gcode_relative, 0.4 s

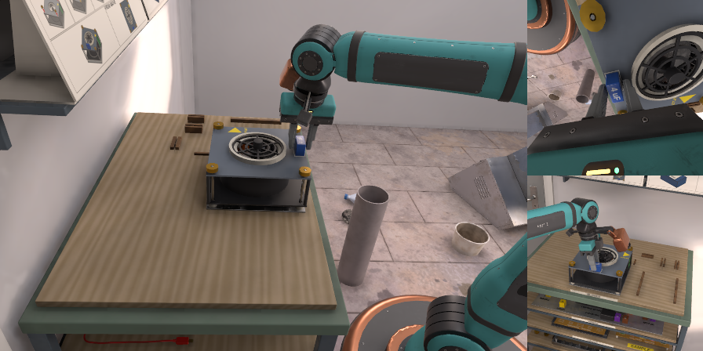R 479 -193 133, 3 -20 -98, 99 12 1, 29. Camera 528 585 560, 3 -83 -56, -99 -8 7

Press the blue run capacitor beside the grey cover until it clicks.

G91 G1 X-2.1 Y-0.4 Z51.8 A1.9 B0.3 C5.3 S28.8
